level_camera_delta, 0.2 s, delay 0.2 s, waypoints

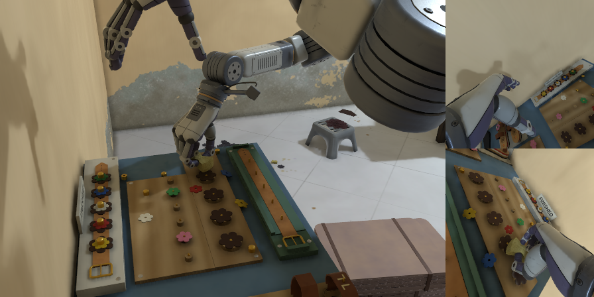R -62 522 876, 0 100 0, -66 0 -75, 6, tips 18 31 107, 18 59 109, 7 44 72, -9 40 64, -21 39 58. L -93 191 625, 0 100 0, 99 0 14, 96, tips 15 12 123, 21 -106 124, 4 -106 125, -13 -107 122, -28 -104 102. Base. Camera 546, -1 48 88, 100 1 0

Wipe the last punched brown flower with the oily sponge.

R499499528500468500496t500503499i501495498m500500499r500501498l500500500 L500500500 B499500500
